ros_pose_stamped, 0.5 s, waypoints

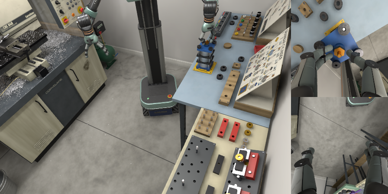R 438 -361 1097, 12 2 -99, 0 100 2, 126, tips 0 -75 146, 12 74 147, -12 74 147. L 405 393 1058, 0 0 -100, 39 -92 0, 34, tips 0 26 146, 12 -25 147, -12 -25 146. Base. Camera 1573 85 1866, -67 -11 -74, 1 99 -15
right_pose: {position: {x: 0.4378, y: -0.3611, z: 1.0972}, orientation: {x: -0.001, y: 0.998, z: 0.011, w: 0.058}}
right_gripper: {position: 0.1261}
right_thumb: {thumb_x: 0.0000, thumb_y: -0.0749, thumb_z: 0.1456}
right_index: {index_x: 0.0115, index_y: 0.0736, index_z: 0.1467}
right_middle: {middle_x: -0.0115, middle_y: 0.0736, middle_z: 0.1467}
left_pose: {position: {x: 0.4049, y: 0.3931, z: 1.0582}, orientation: {x: 0.980, y: 0.201, z: -0.002, w: 0.000}}
left_gripper: {position: 0.0338}
left_thumb: {thumb_x: 0.0000, thumb_y: 0.0261, thumb_z: 0.1457}
left_index: {index_x: 0.0115, index_y: -0.0248, index_z: 0.1468}
left_middle: {middle_x: -0.0115, middle_y: -0.0249, middle_z: 0.1464}
base: {forward: 0.0000, left: 0.0000, turn_left: 0.000}

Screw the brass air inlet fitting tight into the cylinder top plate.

right_pose: {position: {x: 0.4374, y: -0.3607, z: 1.0976}, orientation: {x: -0.001, y: 0.998, z: 0.008, w: 0.059}}
left_pose: {position: {x: 0.4046, y: 0.3929, z: 1.0580}, orientation: {x: 0.980, y: 0.199, z: -0.002, w: 0.000}}
left_gripper: {position: 0.0211}
left_thumb: {thumb_x: 0.0000, thumb_y: 0.0189, thumb_z: 0.1457}
left_index: {index_x: 0.0115, index_y: -0.0177, index_z: 0.1468}
left_middle: {middle_x: -0.0115, middle_y: -0.0183, middle_z: 0.1464}
base: {forward: 0.0002, left: -0.0001, turn_left: -0.001}
